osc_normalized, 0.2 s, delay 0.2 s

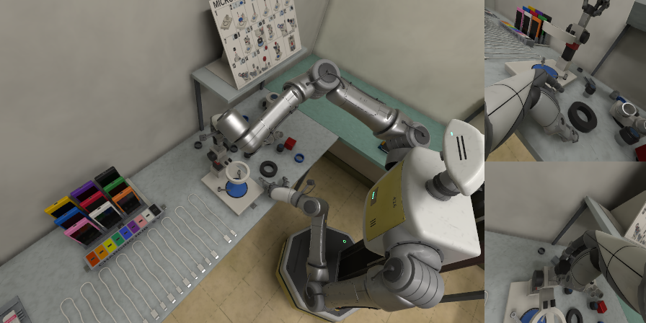R 738 -38 270, 3 -2 -100, 59 -81 3, 28, tips 15 29 134, 26 73 135, 7 73 135, -11 47 60. L 495 -87 49, 40 -77 -50, -89 -46 -1, 64, tips 10 4 134, 16 -106 135, 7 -47 80, -11 -44 71. Base. Camera 501 492 995, 13 -54 -83, -94 -34 7

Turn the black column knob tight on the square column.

[-0.001, -0.003, 0.001, 0.003, -0.003, 0.251, 0.43, 0.000, -0.019, 0.003, 0.000, 0.010, 0.003, 0.000, 0.010, 0.003, 0.000, 0.000, 0.000, 0.000, 0.000, 0.000, 0.000, 0.000, 0.000, -0.23, 0.000, 0.000, 0.000, 0.000, 0.000, 0.000, 0.000, 0.000, 0.000, 0.000, 0.000, 0.000, 0.000, 0.000, 0.000]
